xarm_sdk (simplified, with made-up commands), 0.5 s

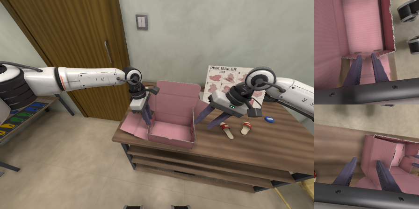R 448 -215 808, 7 33 -94, 18 92 34, 56. L 504 42 764, -4 -21 -98, -98 20 -1, 27. Base. Head 0 43. Camera 152 0 1204, 73 0 -68, 0 -100 0
right.set_servo_cartesian([447.9, -214.5, 808.3, 160.1, 0.2, 168.9])
right.set_gripper_position(370)
left.set_servo_cartesian([503.9, 42.1, 764.1, -179.7, -12.2, -101.4])
left.set_gripper_position(178)
base.move(0.0, 0.0, 0.0)
head.move(0.0, 42.9)

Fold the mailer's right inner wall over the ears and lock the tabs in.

right.set_servo_cartesian([453.3, -174.5, 776.5, 159.4, -0.1, 168.7])
right.set_gripper_position(331)
left.set_servo_cartesian([502.0, 42.1, 756.2, -180.2, -12.1, -101.3])
left.set_gripper_position(184)
